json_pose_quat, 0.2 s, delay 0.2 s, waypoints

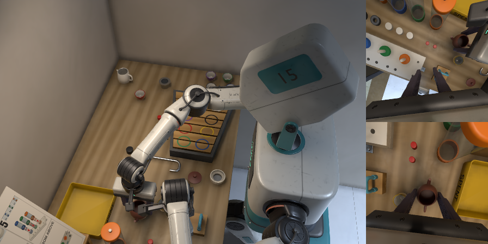R 487 117 25, 0 0 -100, 100 2 0, 67. L 330 220 138, 0 0 -100, 52 -86 0, 41. Base. Camera 231 609 1159, 13 -62 -78, -98 -19 -1
{"right": {"position": [0.487, 0.117, 0.025], "rotation": [0.002, 0.699, 0.715, 0.001], "gripper": 0.067}, "left": {"position": [0.330, 0.220, 0.138], "rotation": [0.000, -0.964, -0.267, -0.001], "gripper": 0.041}, "base": [0.000, 0.000, 0.000]}

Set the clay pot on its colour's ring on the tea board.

{"right": {"position": [0.483, 0.086, 0.065], "rotation": [0.000, 0.732, 0.681, -0.002], "gripper": 0.059}, "left": {"rotation": [0.000, -0.964, -0.267, 0.003]}, "base": [0.000, 0.000, 0.001]}
